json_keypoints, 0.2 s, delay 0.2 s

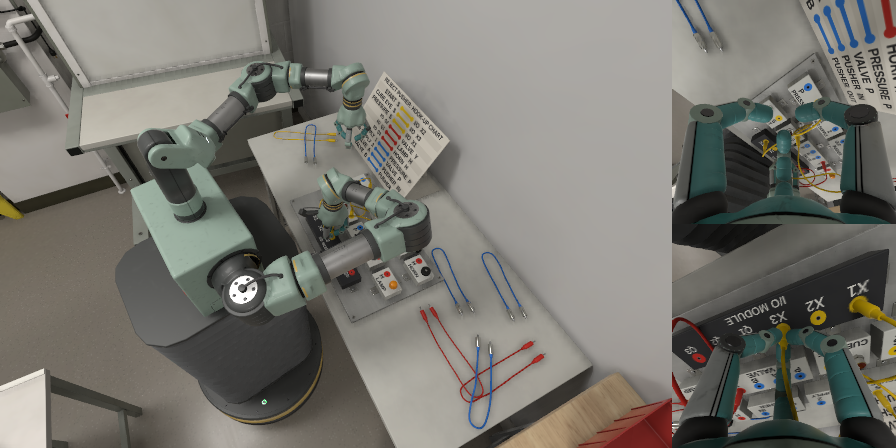R 377 -22 58, -2 2 -100, 87 49 0, 6, tips 0 -11 145, 8 6 144, -10 5 145. L 595 180 186, 0 0 -100, 96 -28 0, 28, tips 0 22 133, 19 -11 132, -19 -11 132. Base. Camera 9 -564 1044, 33 47 -82, 82 -58 0
{"right": {"points": [379.3, -24.5, 177.9, 366.2, -28.5, 58.0, 388.6, -15.9, 57.8], "thumb": [0.0, -10.9, 144.7], "index": [8.1, 6.4, 144.0], "middle": [-10.2, 4.9, 144.5]}, "left": {"points": [595.3, 179.6, 306.0, 618.0, 172.9, 185.9, 571.5, 186.5, 186.1], "thumb": [0.0, 22.4, 132.6], "index": [19.1, -11.0, 132.1], "middle": [-19.3, -11.0, 132.2]}, "base": [0.0, 0.0, 0.000]}

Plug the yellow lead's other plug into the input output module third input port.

{"right": {"points": [380.4, -24.6, 177.5, 356.7, -34.4, 57.7, 399.7, -10.4, 57.4], "thumb": [0.0, -23.4, 145.9], "index": [20.8, 12.0, 146.2], "middle": [-20.7, 11.6, 146.5]}, "left": {"points": [596.4, 179.9, 305.8, 619.0, 173.1, 185.7, 572.2, 186.8, 186.0], "thumb": [0.0, 22.9, 132.7], "index": [19.5, -10.6, 132.1], "middle": [-19.2, -11.0, 132.3]}}
